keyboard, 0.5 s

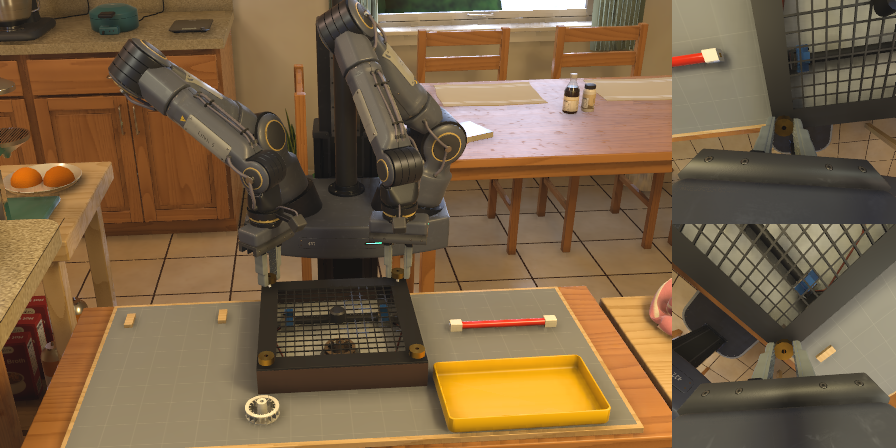R -146 755 1323, -1 100 0, -60 0 -80, 25. L 110 756 1337, 0 100 0, -99 0 16, 25. Base. Camera 1592, -1 44 90, 100 2 0

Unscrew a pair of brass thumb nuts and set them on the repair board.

R> a4 r11 s1 e12 x25 L> d3 r14 w1 q1 x25
